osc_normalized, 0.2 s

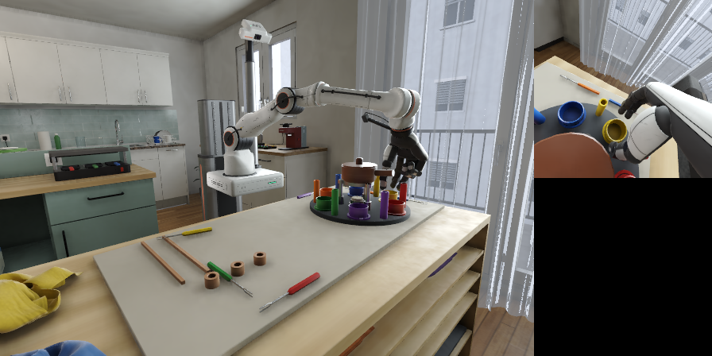R 710 252 91, -15 -16 -97, -5 99 -16, 69, tips 21 21 177, 33 111 178, 9 111 178, -14 58 92, -31 56 83. Base. Camera 1232 -634 315, -81 55 -20, 57 82 -3

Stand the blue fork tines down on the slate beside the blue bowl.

[-0.024, 0.013, 0.093, 0.010, -0.006, 0.000, 0.26, -0.001, 0.075, 0.000, 0.000, -0.070, 0.000, 0.000, -0.069, 0.000, 0.000, 0.000, 0.010, 0.000, 0.000, 0.000, 0.000, 0.000, 0.000]
